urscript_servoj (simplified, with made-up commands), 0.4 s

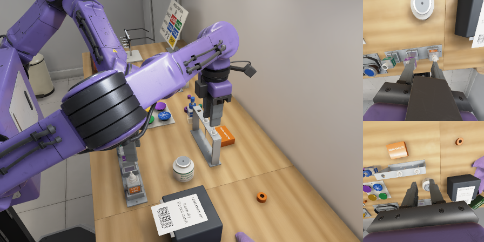R joints 124 19 58 71 95 102 9, 580 -122 184, -1 0 -100, 0 -100 0, 31. L joints 133 -4 67 95 -23 -78 82, 361 -111 131, 0 0 -100, -35 -94 1, 45. Torso joints 653. Base. Camera 308 -641 626, 27 74 -61, 94 -35 -1
right: servoj([2.1586, 0.3403, 1.0042, 1.2444, 1.6551, 1.7766, 0.1533])
right: rq_move(171)
left: servoj([2.3150, -0.0747, 1.1616, 1.6630, -0.4077, -1.3635, 1.4298])
left: rq_move(134)
set_torso([0.653])
set_base([0.000, 0.000, 0.0000])

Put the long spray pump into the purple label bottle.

right: servoj([2.0801, 0.2535, 1.0089, 1.1173, 1.6564, 1.7495, 0.1413])
left: servoj([2.3298, 0.1931, 1.0374, 1.8042, -0.4732, -1.3619, 1.3820])
set_base([0.000, 0.000, 0.0003])
